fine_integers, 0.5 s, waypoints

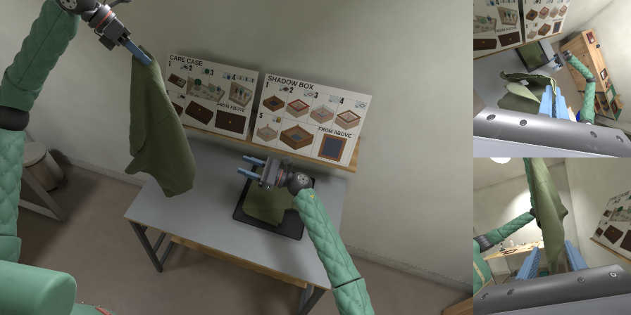R 721 -253 1272, -1 99 17, 100 2 0, 48. L 698 29 1645, 11 -62 -78, -66 -63 41, 3. Base. Camera 86 -432 2101, 61 20 -77, 31 -95 1
72057,-25345,127217,-10770,-10895,-12686,4799,69786,2876,164502,23688,-8401,4421,345,0,0,0

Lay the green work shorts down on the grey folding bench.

72341,-24130,122027,-8257,-8424,-13416,4799,69785,2884,164562,23685,-8408,4434,0,-25,4,1
